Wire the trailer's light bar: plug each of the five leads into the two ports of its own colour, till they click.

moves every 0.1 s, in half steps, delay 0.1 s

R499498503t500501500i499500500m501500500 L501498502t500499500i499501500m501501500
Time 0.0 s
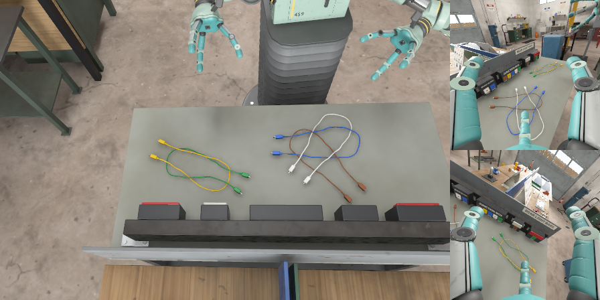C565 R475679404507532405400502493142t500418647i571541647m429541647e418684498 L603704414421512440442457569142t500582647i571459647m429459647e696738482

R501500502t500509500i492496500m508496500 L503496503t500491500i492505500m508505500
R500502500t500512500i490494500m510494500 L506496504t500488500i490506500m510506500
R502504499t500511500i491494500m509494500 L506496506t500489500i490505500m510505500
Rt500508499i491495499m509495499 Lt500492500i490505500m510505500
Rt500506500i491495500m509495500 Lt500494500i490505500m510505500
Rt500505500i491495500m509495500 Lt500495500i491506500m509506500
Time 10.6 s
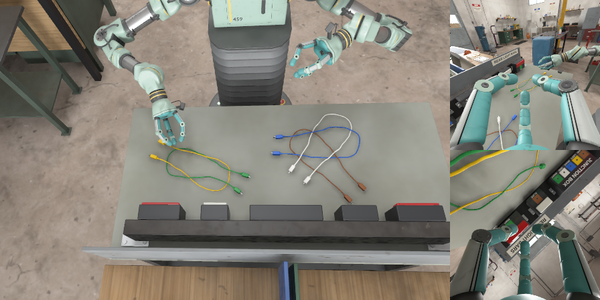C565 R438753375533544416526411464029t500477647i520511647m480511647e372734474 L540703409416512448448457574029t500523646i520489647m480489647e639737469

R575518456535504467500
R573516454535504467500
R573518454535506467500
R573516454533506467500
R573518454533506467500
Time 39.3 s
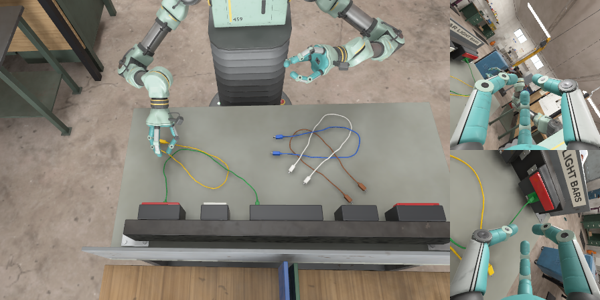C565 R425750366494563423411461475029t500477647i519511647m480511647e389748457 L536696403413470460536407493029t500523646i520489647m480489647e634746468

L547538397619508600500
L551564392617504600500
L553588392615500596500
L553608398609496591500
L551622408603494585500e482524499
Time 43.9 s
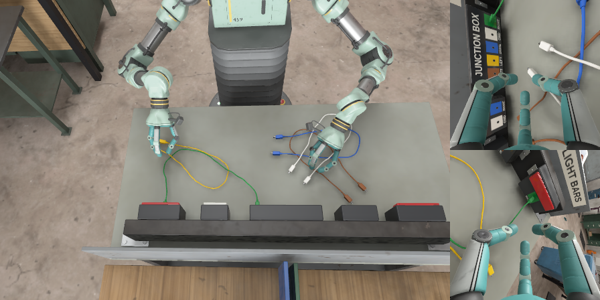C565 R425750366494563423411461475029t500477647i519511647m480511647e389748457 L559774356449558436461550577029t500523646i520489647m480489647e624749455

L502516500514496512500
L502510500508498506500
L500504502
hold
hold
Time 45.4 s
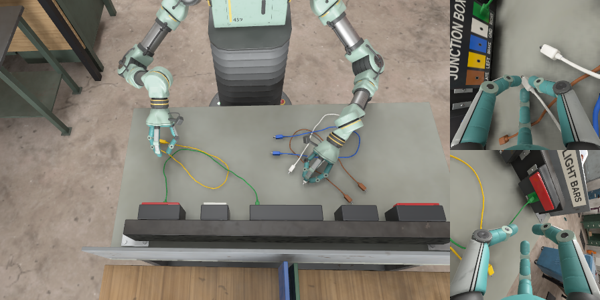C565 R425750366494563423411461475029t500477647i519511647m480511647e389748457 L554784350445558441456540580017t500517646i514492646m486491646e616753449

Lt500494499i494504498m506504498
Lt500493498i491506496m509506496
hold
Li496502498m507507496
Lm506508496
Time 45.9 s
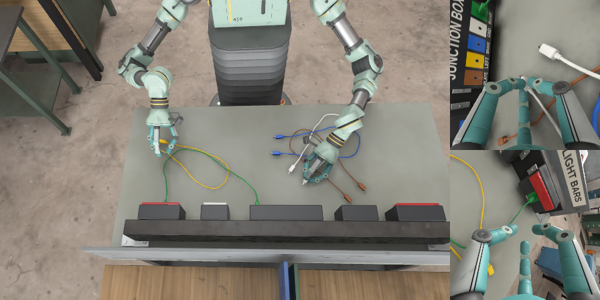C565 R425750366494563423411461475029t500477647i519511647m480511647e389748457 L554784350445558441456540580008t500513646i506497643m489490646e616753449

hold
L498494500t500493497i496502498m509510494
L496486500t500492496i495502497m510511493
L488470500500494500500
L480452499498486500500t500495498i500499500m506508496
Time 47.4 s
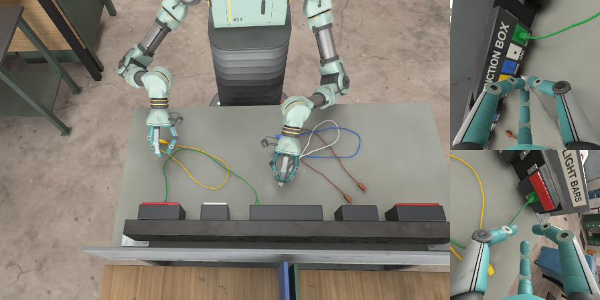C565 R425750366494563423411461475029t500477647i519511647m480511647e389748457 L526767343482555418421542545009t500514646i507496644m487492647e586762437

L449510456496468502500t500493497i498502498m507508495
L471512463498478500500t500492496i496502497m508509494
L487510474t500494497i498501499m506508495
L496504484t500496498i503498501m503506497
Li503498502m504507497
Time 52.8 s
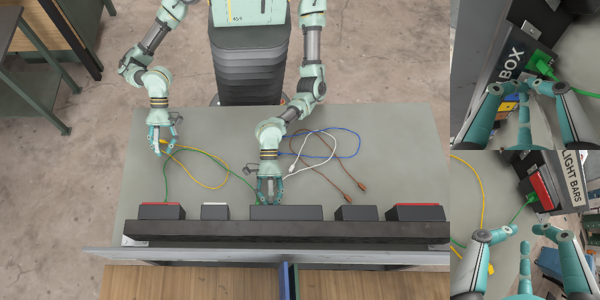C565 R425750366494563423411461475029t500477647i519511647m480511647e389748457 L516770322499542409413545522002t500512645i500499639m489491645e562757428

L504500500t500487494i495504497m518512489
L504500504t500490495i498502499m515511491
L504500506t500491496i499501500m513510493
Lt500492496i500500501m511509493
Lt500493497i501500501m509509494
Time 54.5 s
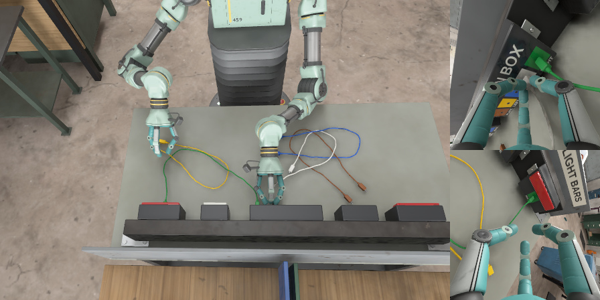C565 R425750366494563423411461475029t500477647i519511647m480511647e389748457 L517768326499542409413545522017t500520646i508495642m484488646e565761431

L594462553508470502500i508496503e521522521
L619478540510466502500i505497502e523520521
L633496522510462502500e526514515
L640506510512462504500i502499501e528508511
L642512506512460504500e528502507
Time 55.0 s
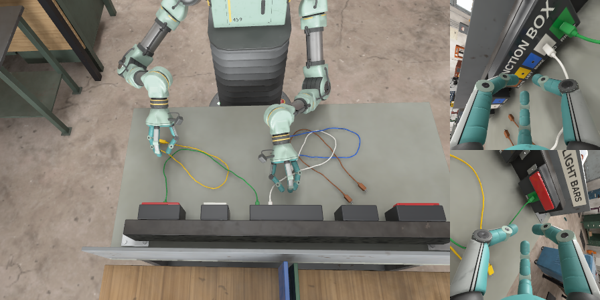C565 R425750366494563423411461475029t500477647i519511647m480511647e389748457 L535764334514547413410543508029t500523646i518489646m481488646e569764435

L644514504512460504500e528498503
L642520504512462504500e528496503
L638530504512462502500e528496501
L628540506510464502500e526496503
L610548505510466502500e520496503
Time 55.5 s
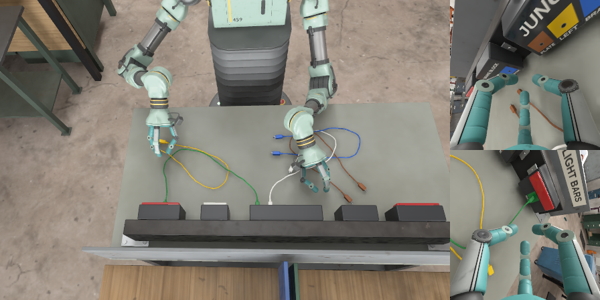C565 R425750366494563423411461475029t500477647i519511647m480511647e389748457 L566769335536555425410540486029t500523646i519489647m481488646e576765436

L584548507508472502500
L558544506506480502500
L534534505
hold
L508506504500498500500
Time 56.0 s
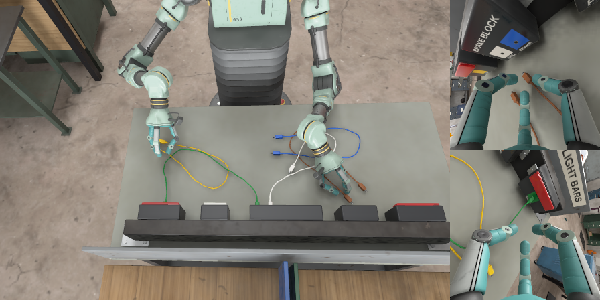C565 R425750366494563423411461475029t500477647i519511647m480511647e389748457 L581778336547559434412540474029t500523646i519489647m481488646e578765437

hold
hold
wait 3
L498498502
hold
hold
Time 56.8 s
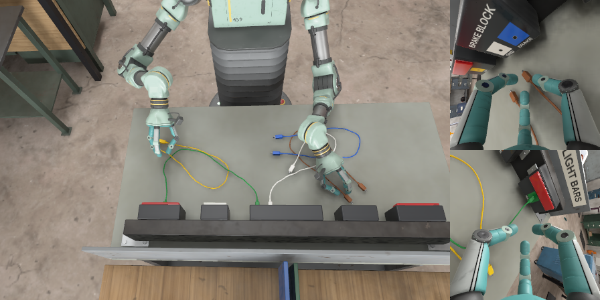C565 R425750366494563423411461475029t500477647i519511647m480511647e389748457 L581779336547559434412540473029t500523646i519489647m481488646e578765438

hold
hold
L506500492
L512504484
L521510477500498500500
L523516477
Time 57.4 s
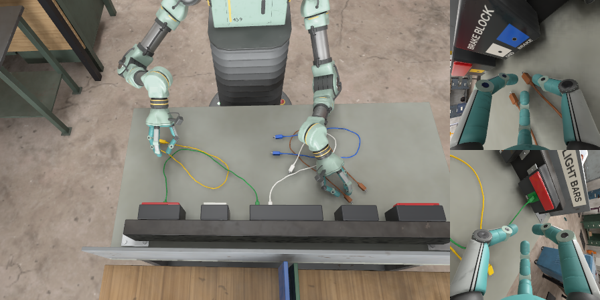C565 R425750366494563423411461475029t500477647i519511647m480511647e389748457 L582780334547559434412540473029t500523646i519489647m481488646e578764436

L519518481
L512520486t500497500i496502500m503503500
L506516492t500489500i490506500m510506500
L504512498t500489500m509506500
Lt500497499i495503498m505503498
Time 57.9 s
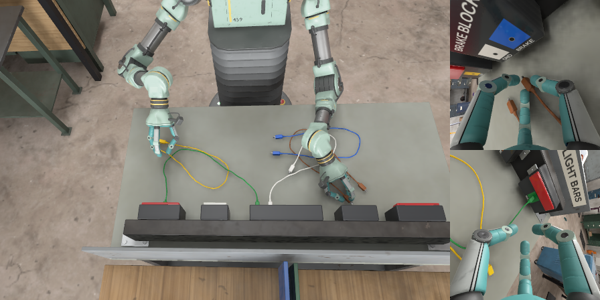C565 R425750366494563423411461475029t500477647i519511647m480511647e389748457 L585784331548559435413540472014t500515647i512493647m487491647e579762435

L502504502t500496497i493504495m507505495
Lt500495497i494503496m507506495
Lt500494498
Lm505507497
hold
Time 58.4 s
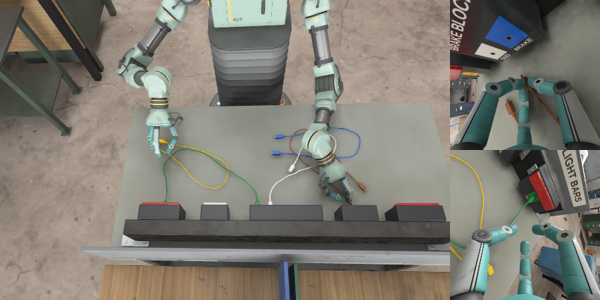C565 R425750366494563423411461475029t500477647i519511647m480511647e389748457 L585784330548559435413540472007t500514646i505497643m489491646e579763435

Lm505508497
hold
L500494504t500493496i497502498m508510494
L496484504t500492496i496503498m509510494
L492472506500506500500m509511494e506494496
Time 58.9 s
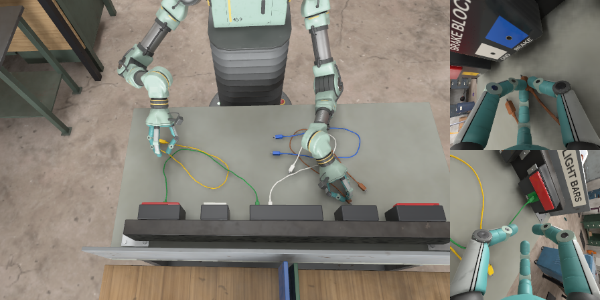C565 R425750366494563423411461475029t500477647i519511647m480511647e389748457 L585784331548559435413540472006t500514646i504498642m489491646e579763435

L488462508500514500500m508511494e520496501
L486454510498526498500
L480450513498536498500
L472446515496544500500
L461446517496548500500
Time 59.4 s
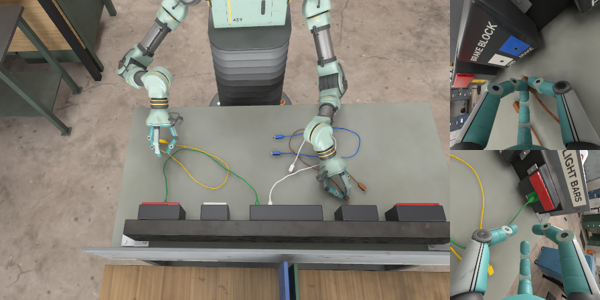C565 R425750366494563423411461475029t500477647i519511647m480511647e389748457 L581776332536558427409541488005t500514646i503498642m489492646e585763437

L449448520496550500500
L435454526496550500500e546490515
L417462529496548498500i498501498m508512494
L399474533494546498500
L391488523494540500500
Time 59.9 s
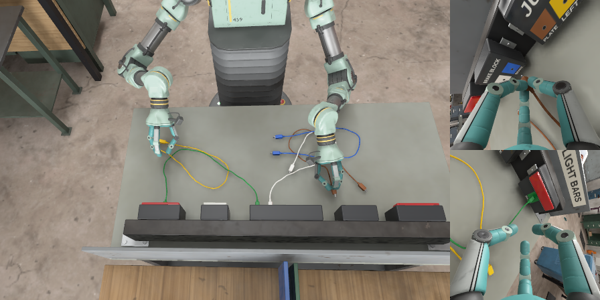C565 R425750366494563423411461475029t500477647i519511647m480511647e389748457 L568768336512556418410541514005t500514646i503499641m489492646e593762440

L398502503494530500500
L420510484496520500500
L449514472
L477512475i499500500m507513494e485488482
L490508484
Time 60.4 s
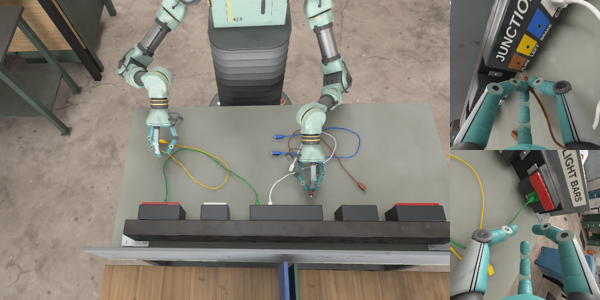C565 R425750366494563423411461475029t500477647i519511647m480511647e389748457 L551769334498553415414542529005t500514646i502499641m488492646e588763439

hold
hold
hold
hold
L500498488502500500500
L499498476506500500500
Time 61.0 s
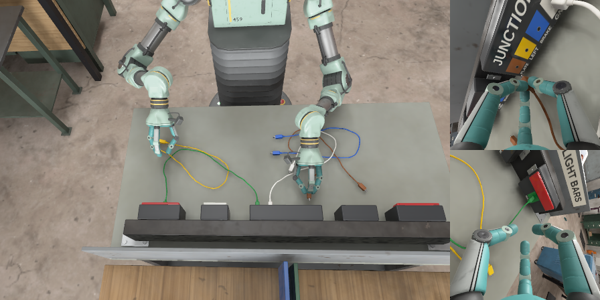C565 R425750366494563423411461475029t500477647i519511647m480511647e389748457 L550770332498553415414542529005t500514646i502499641m488493646e588762438

L497498468508500500500
L497498466508500500500
L499498470506500500500
L499496476
L501496478t500491496i500499501
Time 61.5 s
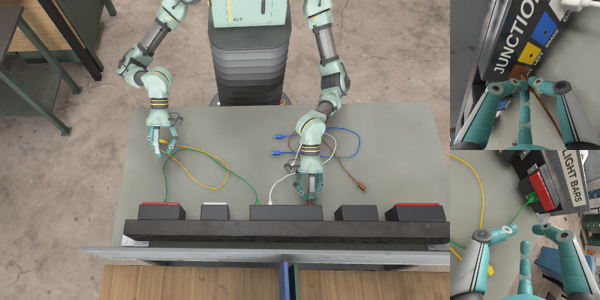C565 R425750366494563423411461475029t500477647i519511647m480511647e389748457 L550770326498557418414541531005t500514646i502499641m488493646e585758433

L501496480
L500496486492500500500
L500498492484500500500i498502499m509511494
L502502494484500502500
L502502496
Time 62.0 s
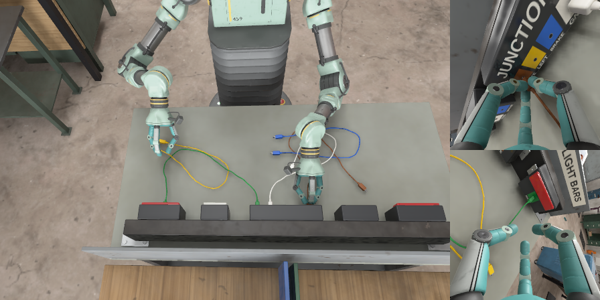C565 R425750366494563423411461475029t500477647i519511647m480511647e389748457 L549770324498553415414542529005t500515646i501499641m487494646e583758433

Li500500499m509510494
hold
L502498496498500500500
hold
L504498494496500500500t500485492i493504495m516513489
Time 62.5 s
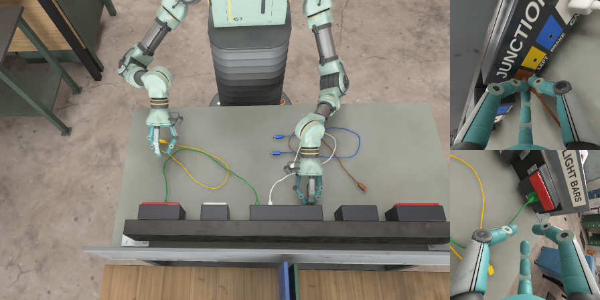C565 R425750366494563423411461475029t500477647i519511647m480511647e389748457 L549770324498551414414543528005t500515646i501499640m487494646e584759433

L504500490492500500500t500480489i488507491m522517484
L504500486488500500500t500480488i488507490m523517483
L504502484486500500500
L505502482486500502500m522516484
L505502480486500502500
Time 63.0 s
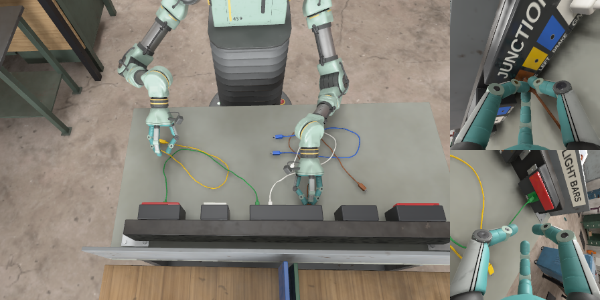C565 R425750366494563423411461475029t500477647i519511647m480511647e389748457 L549770323498547412414544526003t500514645i500500639m487495645e584760434

L505500480m525513483
hold
L502500486496500500500
hold
hold
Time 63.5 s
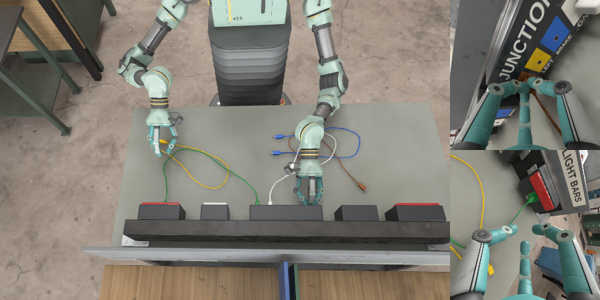C565 R425750366494563423411461475029t500477647i519511647m480511647e389748457 L550770321497543410414545524003t500514645i499500638m488493645e584760435

hold
L502502496t500483491i492505495m522513485
L502502500t500487493i496503498m518511489
L502502502t500489495i498501500m515510491
L502502504t500491496i500500501m512509493
Lt500492497i501500501m510508494
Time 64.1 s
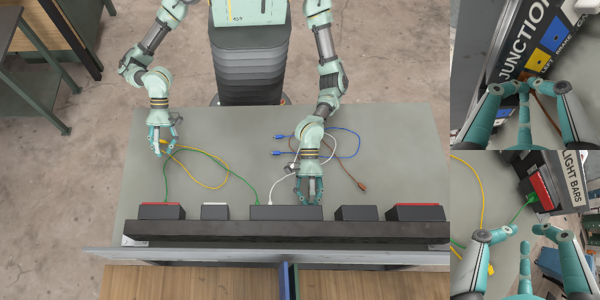C565 R425750366494563423411461475029t500477647i519511647m480511647e389748457 L550770322497542409414545524003t500514645i500500639m489492645e584761436

Lt500493497i501500501m509508495
Lt500494497i501500501m508508495
Lt500495498m507508496
Li501500501
hold
L502500502t500498499m503504498
L502500504t500500499i500500499m501500500
L502498506t500501500i501499500m499499500e504498498
L502494510t500503500i502498500m498499500e506498498
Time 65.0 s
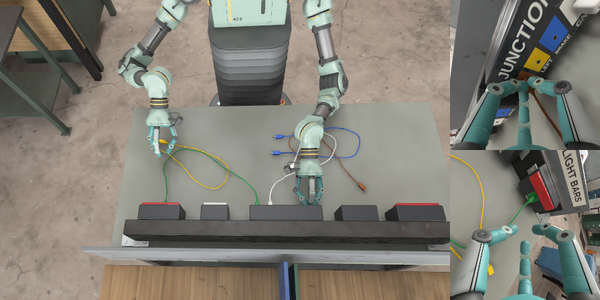C565 R425750366494563423411461475029t500477647i519511647m480511647e389748457 L550770322497542409414545523006t500515645i502499640m488490646e584762436

L501484518t500504500i503498500m496499500e510500502
L503472532t500507500i509495502m493498500e512504508
L503458546502506500500i512493504m494499500e528498511
L504446558508518498500t500503501i512493505
L506438564514530496500t500501501i509495504
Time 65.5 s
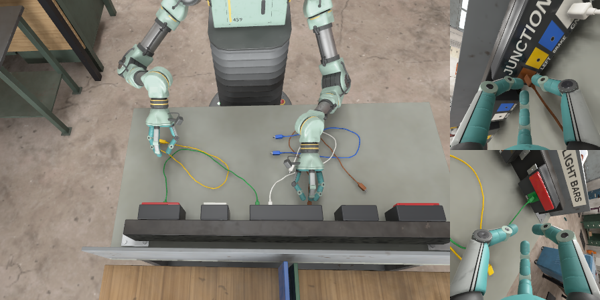C565 R425750366494563423411461475029t500477647i519511647m480511647e389748457 L550766327496542409414545525022t500522646i511493643m482488646e587762438

L506436568518538495500i506497503
L506434568518540495500
L504434570520542495500m499500501
L502438566518540495500
L502442560516538494500i501500500
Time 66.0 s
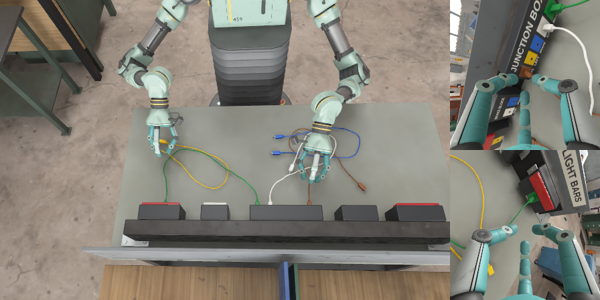C565 R425750366494563423411461475029t500477647i519511647m480511647e389748457 L550753342474554420427543553029t500523647i519489647m480488647e605751439

L500452550514530496500
L501462540510522498500
L499474528
L502484516504506500500
hold
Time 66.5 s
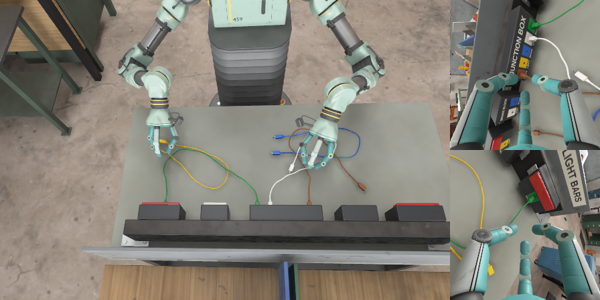C565 R425750366494563423411461475029t500477647i519511647m480511647e389748457 L550747349464559428436540565030t500523647i520489647m480488647e612745439

hold
hold
hold
B500496500
L500498504 B499484500
B497469500
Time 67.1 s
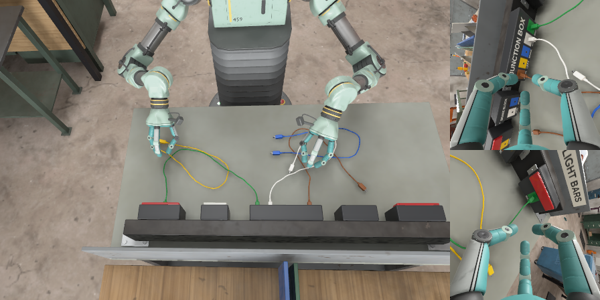C565 R425750366494563423411461475029t500477647i519511647m480511647e386748457 L550746349463560429436540566030t500523647i520489647m480488647e610744439

B496457499
B496453499
B496458499
L506498500500500500500 B497471500
hold
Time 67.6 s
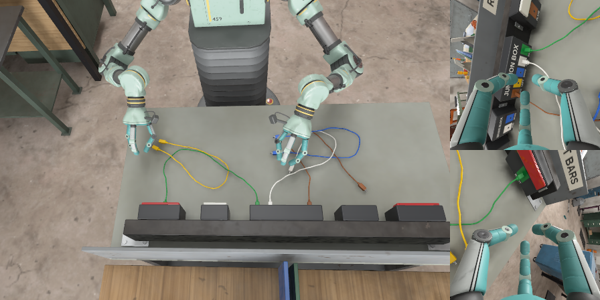C565 R400751369494563423411462475029t500477647i519511647m480511647e365748460 L525746352464560429437540566030t500523647i520489647m480488647e589744441

hold
hold
hold
hold
hold
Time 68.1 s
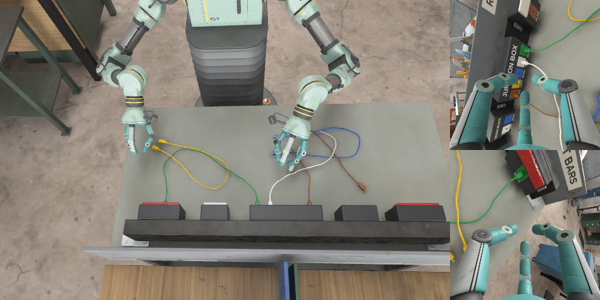C565 R403750368494563423411461475029t500477647i519511647m480511647e366748460 L528747352463560429436539566030t500523647i520489647m480488647e589744441

hold
hold
hold
hold
L502498502
